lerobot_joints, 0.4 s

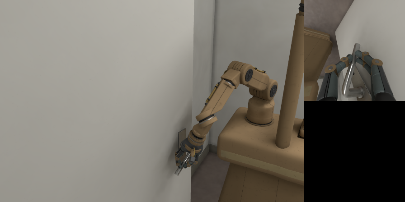R joints -74 49 79 -40 54 52, 239 380 987, 35 6 -94, 85 41 34, 5, tips 0 -10 122, 10 8 123, -10 10 124. Torso joints 538. Camera -164 1232 1739, 47 -76 -46, -86 -51 -4
{"j1.pos": -74.3, "j2.pos": 49.0, "j3.pos": 78.7, "j4.pos": -40.4, "j5.pos": 53.9, "j6.pos": 52.4, "grip.pos": 5, "thumb_x.pos": 0.0, "thumb_y.pos": -10.1, "thumb_z.pos": 122.2, "index_x.pos": 9.7, "index_y.pos": 8.5, "index_z.pos": 123.4, "middle_x.pos": -9.7, "middle_y.pos": 10.4, "middle_z.pos": 123.5, "t1.pos": 537.8}

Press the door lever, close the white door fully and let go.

{"j1.pos": -62.0, "j2.pos": 48.7, "j3.pos": 80.3, "j4.pos": -37.9, "j5.pos": 45.2, "j6.pos": 36.5, "grip.pos": 2, "thumb_x.pos": 0.0, "thumb_y.pos": -8.8, "thumb_z.pos": 122.0, "index_x.pos": 9.7, "index_y.pos": 8.3, "index_z.pos": 122.6, "middle_x.pos": -9.7, "middle_y.pos": 5.4, "middle_z.pos": 122.5, "t1.pos": 537.6}
